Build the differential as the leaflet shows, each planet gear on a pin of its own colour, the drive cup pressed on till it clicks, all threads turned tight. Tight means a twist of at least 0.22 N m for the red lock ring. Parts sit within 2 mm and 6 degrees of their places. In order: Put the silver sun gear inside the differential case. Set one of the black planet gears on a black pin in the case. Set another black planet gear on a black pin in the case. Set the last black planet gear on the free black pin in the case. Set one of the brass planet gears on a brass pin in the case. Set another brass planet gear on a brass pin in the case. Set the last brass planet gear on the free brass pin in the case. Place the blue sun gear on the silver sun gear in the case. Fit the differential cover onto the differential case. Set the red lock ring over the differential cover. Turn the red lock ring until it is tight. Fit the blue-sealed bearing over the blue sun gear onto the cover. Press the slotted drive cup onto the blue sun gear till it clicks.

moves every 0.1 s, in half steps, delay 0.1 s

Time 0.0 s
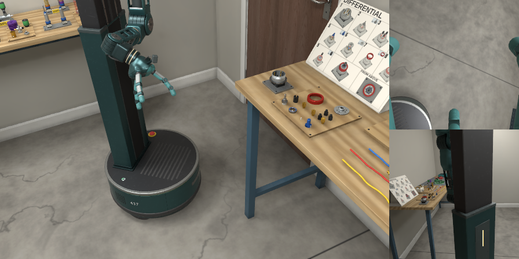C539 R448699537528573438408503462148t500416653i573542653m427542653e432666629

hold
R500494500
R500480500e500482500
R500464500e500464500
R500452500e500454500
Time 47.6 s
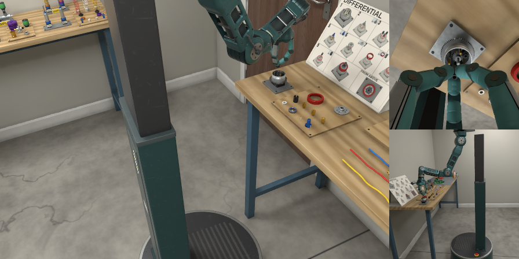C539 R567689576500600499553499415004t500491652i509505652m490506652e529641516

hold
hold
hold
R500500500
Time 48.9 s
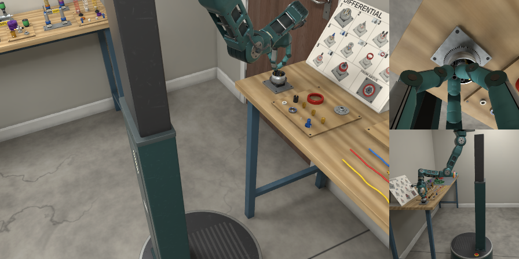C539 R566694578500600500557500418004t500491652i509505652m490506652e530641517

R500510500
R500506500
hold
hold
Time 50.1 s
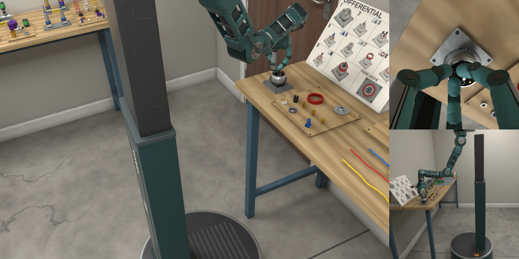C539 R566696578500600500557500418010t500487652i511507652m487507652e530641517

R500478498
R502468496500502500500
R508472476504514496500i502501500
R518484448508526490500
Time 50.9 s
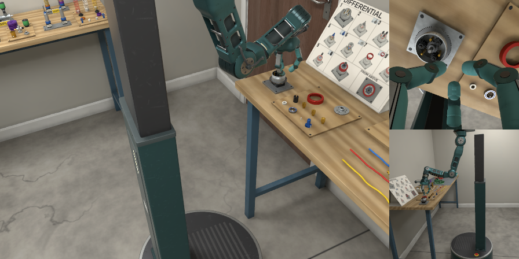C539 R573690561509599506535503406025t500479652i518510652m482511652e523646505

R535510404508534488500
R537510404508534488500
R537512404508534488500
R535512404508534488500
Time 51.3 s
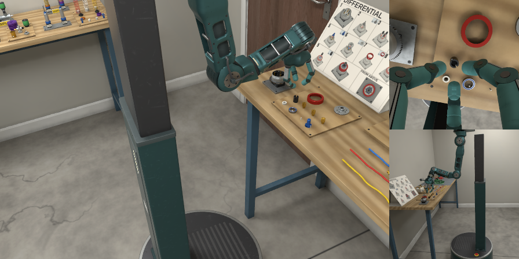C539 R581691541519598510512508401025t500479652i518510652m482511652e513650494

R535514406508534488500
R535516406508534488500
R533518410510536488500
R528518418510536488500
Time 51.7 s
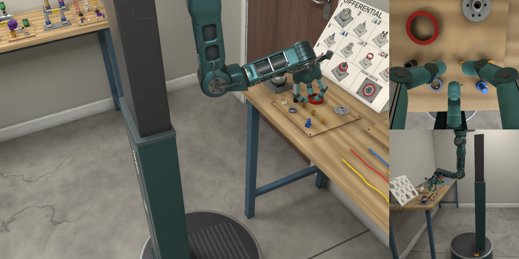C539 R588694521530595511488515402025t500479652i518510652m482511652e505651489

R522518436508534488500
R516516454506532488500
R510512474504520492500
hold
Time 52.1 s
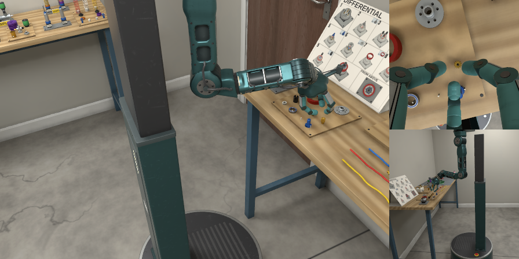C539 R593698508540591509467523409025t500479652i518510652m482511652e499651489

hold
hold
hold
R506502502496500516500t500502500i498499500m502499500
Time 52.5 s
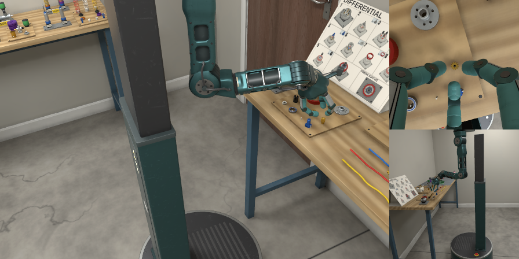C539 R593698508540591508466523409025t500479652i518510652m482511652e498651489

R514506504494500532500t500502499i497498499m503498499
R520512504492500538500t500505498i493496497m507496497
R518516502492500538500t500500501i499500500m501500500
R512518502492500538500t500502500i497498499m503498499
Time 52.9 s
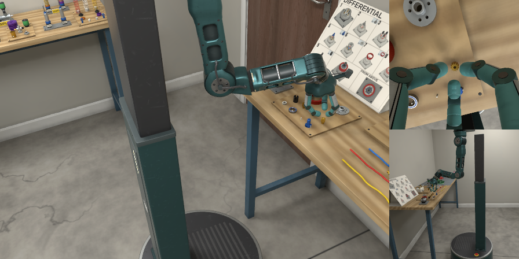C539 R595700509521598504462512408017t500482651i514508651m486508651e509650489

R506518502492500536500t500499502i502501502m498501502
R502520500496500524500t500502500i499499500m502499500
R500522500t500505498i495497498m505497498
R498520500t500501500i501501501m499500501
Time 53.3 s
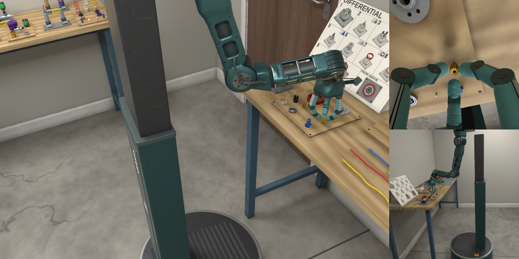C539 R596704509500600500461500408017t500483652i514508652m486508652e523648489

R498514500t500499500i502501501m498501501
hold
R500502500
hold
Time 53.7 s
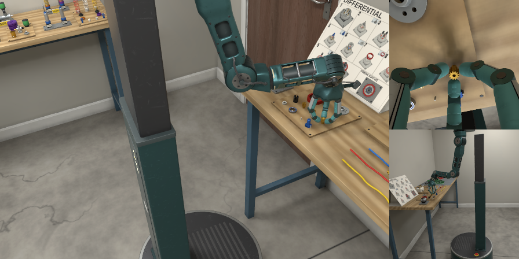C539 R596707509500600500461500408018t500483652i515509652m485509652e523648489

hold
Rt500502500i498499500m502499500
Rt500504500i496498500m504498500
hold
Rt500504500i496498500m505497500
Rt500504500i496498500m505497500
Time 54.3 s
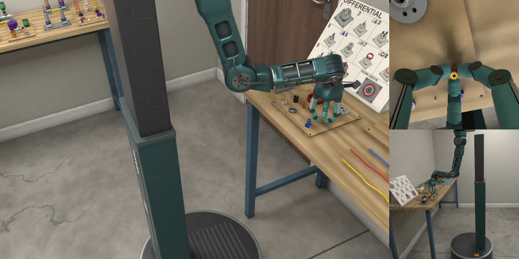C539 R596707509500600500461500408011t500486652i512507652m488507653e523648489

Rt500504500i496497500m505497500
Rt500502499i496498498m503498498
R500502500t500505497i492496495m507496495
Rt500506496i491495494m508495494
R500494500i492495495
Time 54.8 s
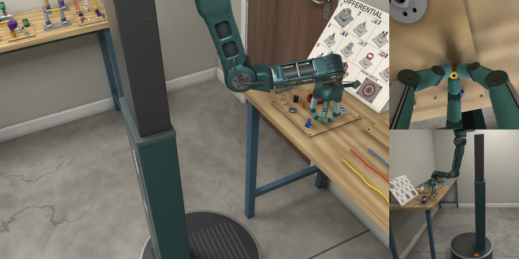C539 R596707509500600500461500408008t500487653i511506653m490506653e523648489

R500484500
R500470500i493496496
R498462506
R488462530
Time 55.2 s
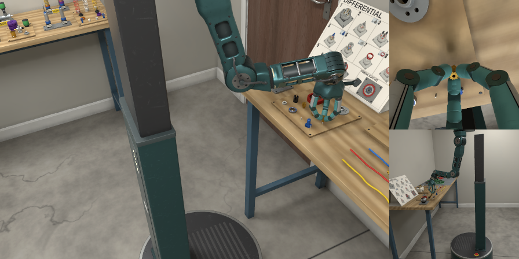C539 R596704509500600500461500408007t500488652i510506652m490505652e523648489

R472468560500502500500
R459474584
R453478600
R451480604
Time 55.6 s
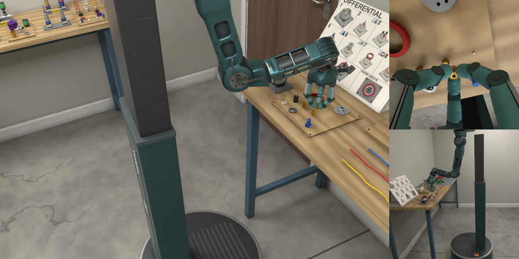C539 R591697519500600500460500408007t500488652i510506652m491505652e519649492

R451482606500502500500
R451484604
R449486604
R451486604
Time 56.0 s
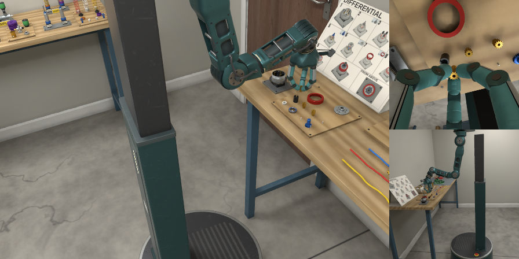C539 R581693541500600499459499409007t500488652i510506652m491505652e516649496

R451488606500502500500
R453490602
R455494594502502502500
R466498576
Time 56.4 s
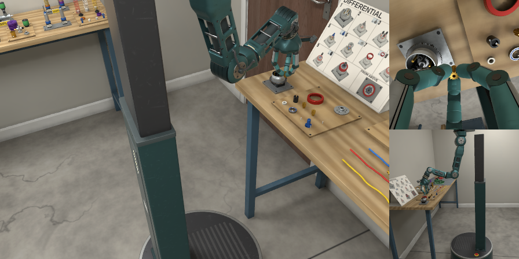C539 R570691563501600499459499409007t500488652i510506652m491505652e516648503

R474504554
R486504528
Ri493495495m507496496
R500500500
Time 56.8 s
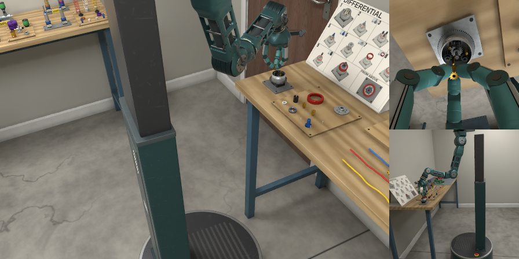C539 R565691575500600500458499409007t500488652i510506652m491505652e517647509

hold
Ri493495496
R502504498
R502508498
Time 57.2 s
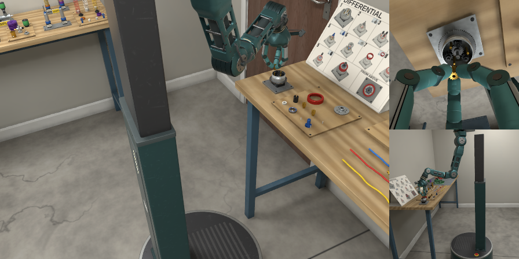C539 R565691575500600500458500409007t500488652i510506652m490506652e517647509

R500510498i493495496
R500510498i493495496
R500512500i493495496
R500512500i493494496
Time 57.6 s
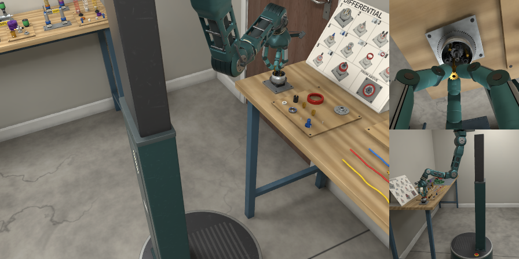C539 R565693575500600500458500409007t500488652i510506652m490506652e517647508

R500510500i493494496
R500510500i493494496
Ri493494496
Ri493494496
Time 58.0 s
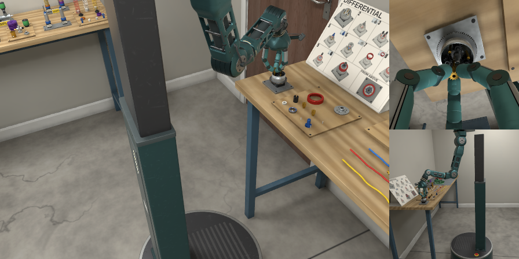C539 R565695575500600500458500409007t500488652i510506652m490506652e517647508

Ri494494496m507495496
Ri494494496m507495496
Rt500504498i495496497m505496497
Rt500501499i498499499m502499499
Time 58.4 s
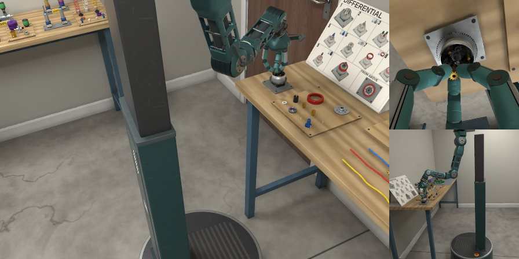C539 R565695575500600500458500409007t500488652i510506652m490506652e517647508

R500498500t500499500i501500500m499500500
Rt500499500i501501500m499501500
Rt500498500i502501500m498501500
Rt500498500i502501500m498501500
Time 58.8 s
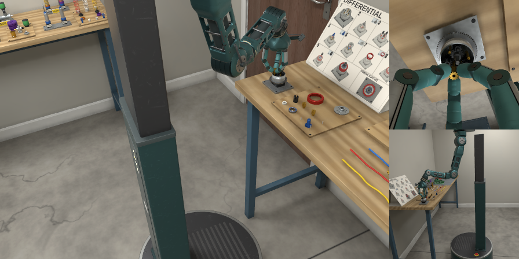C539 R565695575500600500458500409010t500486652i512507652m489506652e517647508

R500498500t500494500i505503500m494503500
R500494500i505503500m494504500
R500488500t500495500i505503500
R500476500
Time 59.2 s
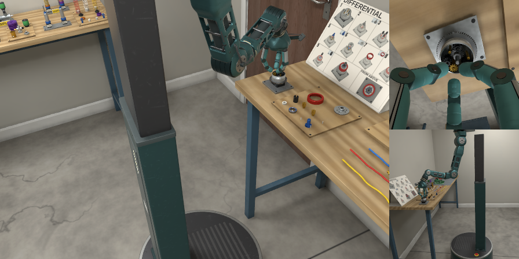C539 R565695575500600500458500409019t500481652i515509652m485509652e517647508

R502468494500502498500
R510474470504502492500
R520488442508500484500
R531502414510500480500
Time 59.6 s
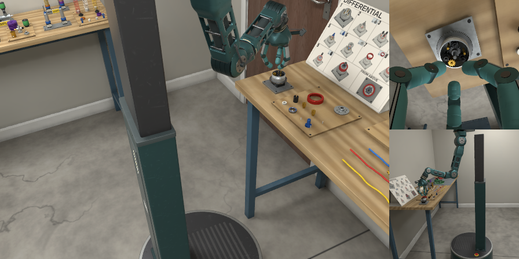C539 R566689573502600501457502410025t500479652i518511652m482510652e516647507

R539510398510500480500
R541516394510500480500
R541520396510500478500
R537524400510500478500
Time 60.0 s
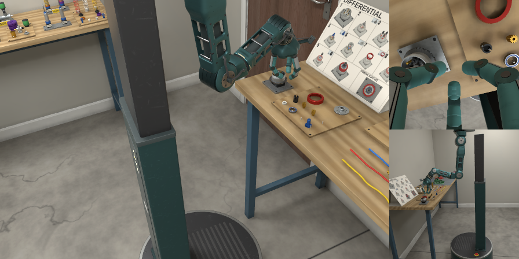C539 R573691553516598509459515410025t500479652i518511652m482510652e506651493

R535526406510500478500
R528528424508500480500
R520528446508500480500
R510518472
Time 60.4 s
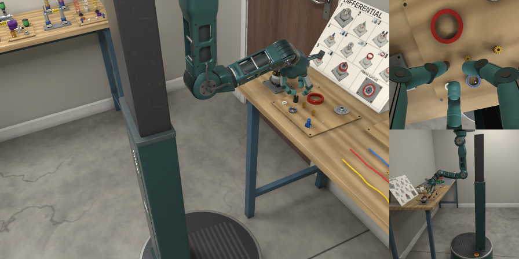C539 R581696534531594516462528412025t500479652i518511652m482510652e495651486

R504506490
R502500500
hold
Rt500502500i498499500m502499500
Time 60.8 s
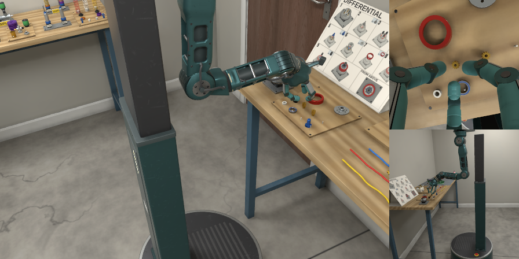C539 R582698531535592518463532412025t500479652i518511652m482510652e492650486

R506504504494500512500t500501500i498499499m502499499
R514508506486500526500t500504498i494496497m507496497
R520512508482500534500t500500501i500500501m501500500
R518516508482500536500t500502499i497498499m503498499
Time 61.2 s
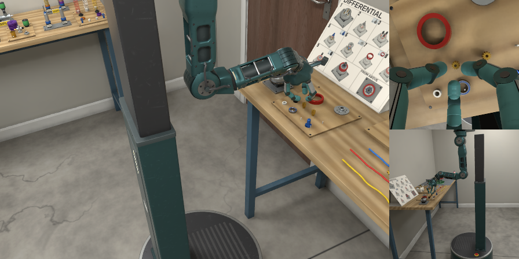C539 R583699531528595514461524411021t500481652i516509651m484509652e498651488

R512518506482500536500t500503499i496498499m504498499
R504518504484500532500t500500501i501500501m499501501
R500520500490500520500t500502500i498499500m502499500
R500520500t500499502i502501502m497502502
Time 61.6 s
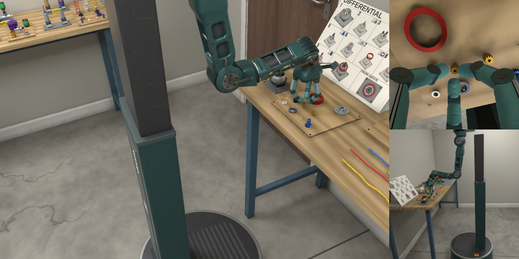C539 R585703532503600502458503409014t500483651i513508651m488507651e514650493

R500518500i501501501
R500514500
hold
hold
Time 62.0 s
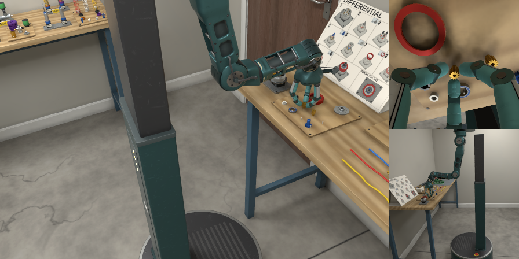C539 R585707532500600500458500409018t500482653i515509652m485508652e516649494

hold
Rt500504500i498499500m502499500
Rt500506500i496498500m504497500
Rt500506500
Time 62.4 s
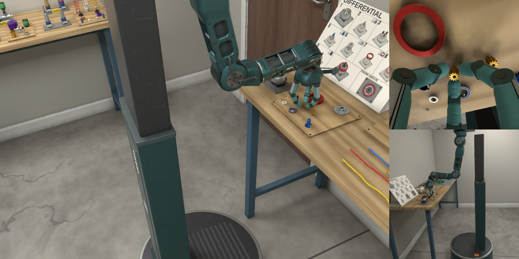C539 R585707532500600500458500409016t500484653i514508653m486508653e516649494

Rt500506500i496497500m505497500
Rt500506500i495497500m505497500
Rt500502499i499499499m502499499
Rt500505497i495497497m506497496
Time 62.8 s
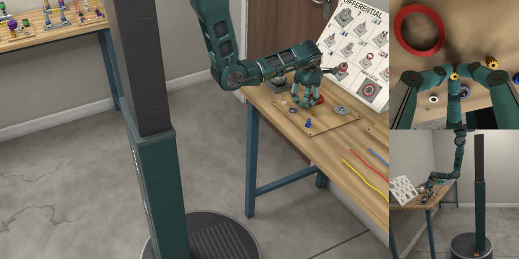C539 R585707532500600500458500409008t500489654i511507654m489506654e516649494

Rt500507495i491495494m510494493
R500500500
R500494500m509495495
R500484500
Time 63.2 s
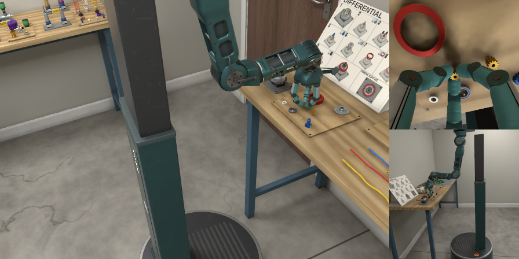C539 R585707532500600500458500409007t500490652i511506652m490506652e516649494

R500470500
R498460504
R490460524
R482464548
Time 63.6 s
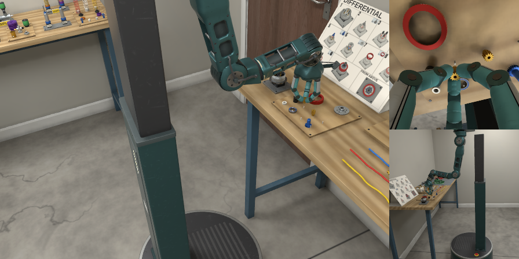C539 R585700533500600500458500409007t500490652i511506652m490506652e516649494

R472468572
R465470586
R463472594
R463476594
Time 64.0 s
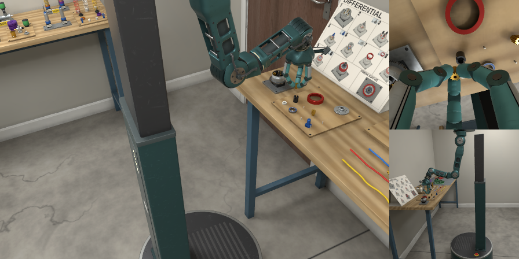C539 R579694548500600500458500409007t500490652i511506652m490506652e516649497

R463482588
R468488580
R476496564
R482502546
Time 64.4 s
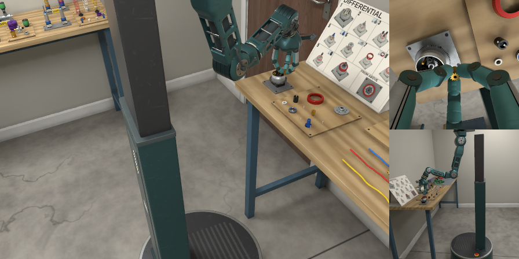C539 R572690566500600500458500409007t500490652i511506652m490506652e518648504

R490504524
hold
hold
hold
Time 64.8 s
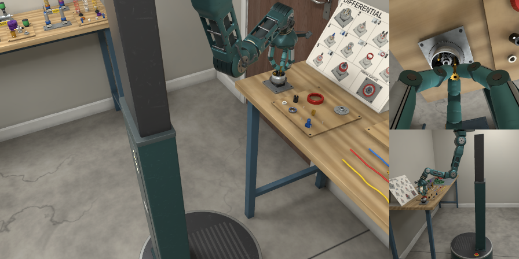C539 R570691571500600500458500409007t500490652i511506652m490506652e518647507

hold
hold
R500504500
R500510500
R500512500
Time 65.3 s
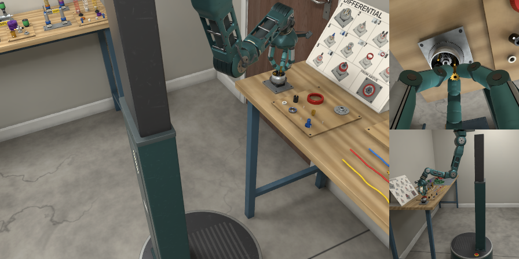C539 R570691571500600500458500409007t500490652i511506652m490506652e518647507

R500510500
R500510500
R500510500
R500510500
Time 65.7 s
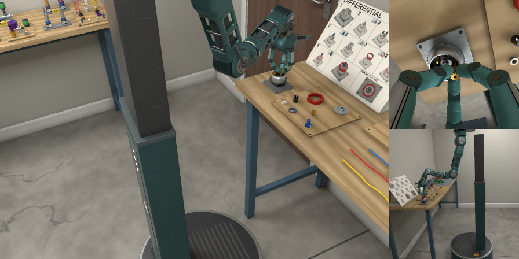C539 R570694570500600500458500409007t500490652i511506652m490506652e518647507

R500510500
hold
Rt500506497m509496495
Ri491495495m509496495
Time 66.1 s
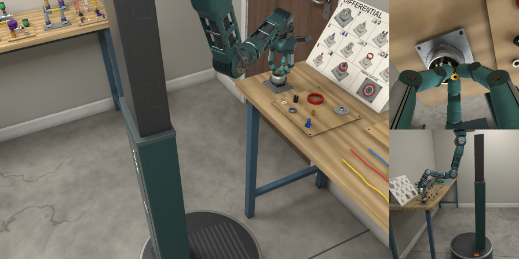C539 R570695571500600500458500409007t500490652i511506652m490506652e518647507

Rm509496495
Rt500504498i493497496m507497497
Rt500501499i498499499m502499499
R500498500t500499500i501500500m499500500
Rt500499500i501501500m499501500
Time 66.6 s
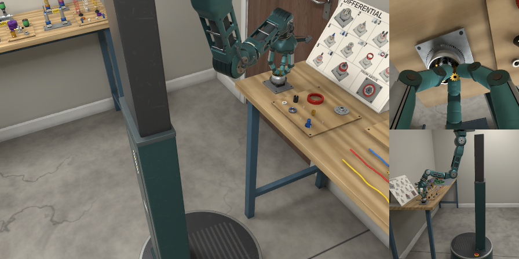C539 R570695571500600500458500409008t500489652i511506652m489506652e518647507

Rt500498500i502501500m499501500
Rt500498500i502501500m498501500
Rt500494500i505503500m495503500
R500494500t500492500i506503500m494503500
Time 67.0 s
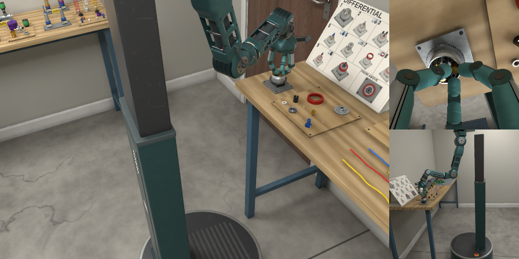C539 R570695571500600500458500409012t500486653i513508652m487507653e518647507

R500488500
R500476500
R502468496
R508472474502506494500
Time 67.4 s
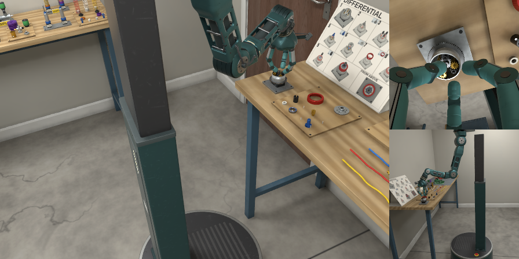C539 R570692570500600500458500409025t500479653i518511652m482510653e518647507

R518486446506510486500
R524500420508512482500
R529506404508512482500
R533512398508512484500
